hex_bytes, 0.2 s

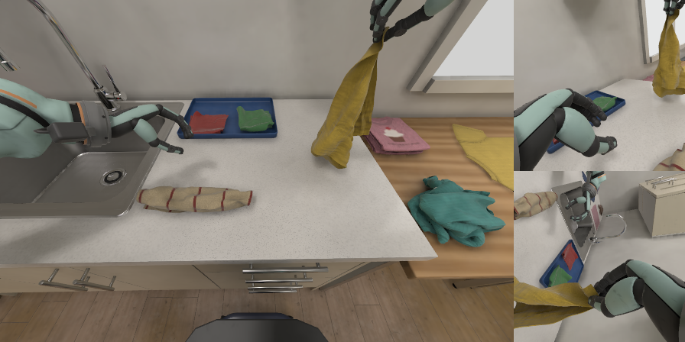R 191 59 320, 0 82 58, -97 -15 21, 0, tips 14 38 103, 18 47 105, 4 47 104. L -148 221 269, 61 79 4, -26 26 -93, 26, tips 12 -20 104, 18 -58 105, 3 -59 105. Base. Head 0 35. Camera 1262, 0 76 65, 100 0 0

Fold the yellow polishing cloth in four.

8177F67D9800800800FFF80080080080080080080080080080D81C8037EB80F7FFAB9800800800800800800800800800800800800800800
